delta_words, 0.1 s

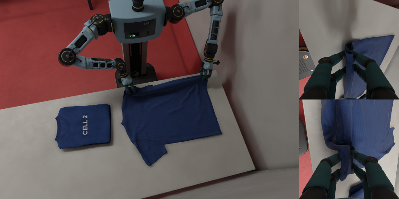R -60 1281 580, 32 83 -45, 18 -52 -84, 0, tips 18 -8 132, 19 7 133, -19 7 132, -19 -4 132. L 462 1284 702, -1 85 -52, 20 -51 -84, 0, tips 19 5 132, 19 -10 132, -19 0 129, -19 14 130. Base. Camera 1362, 5 93 38, 100 -5 0

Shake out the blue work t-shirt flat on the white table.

R down 8 near 1 tipaway 4 ccw 1 tipleft 2t501528482i500461470m500462471r500536471 L down 10 near 1 tipaway 5 tipleft 1t500473483i500539471m500528477r500469481 B500500500
